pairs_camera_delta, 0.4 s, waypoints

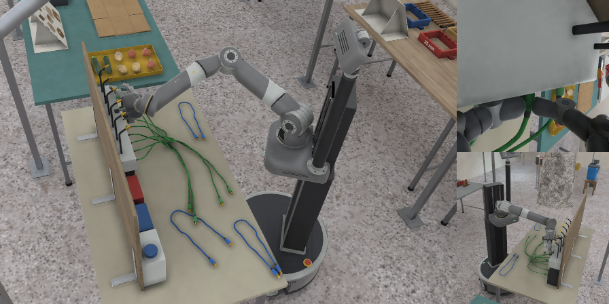R -486 -211 2106, -59 -6 81, -18 -96 -20, 5, tips 0 -20 159, 30 94 177, 0 8 162, -30 95 177. Base. Camera 2454, 9 -68 -73

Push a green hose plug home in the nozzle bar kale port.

position x=+0 y=+0 z=-4 rotation rx=-0.1 ry=-0.6 rz=+0.0 grip=-5 thumb thumb_x=+0 thumb_y=+6 thumb_z=-4 index index_x=+0 index_y=+0 index_z=+0 middle middle_x=+0 middle_y=-11 middle_z=-7 ring ring_x=+0 ring_y=+0 ring_z=+0 | base forward=+0 left=+0 turn_left=+0.0
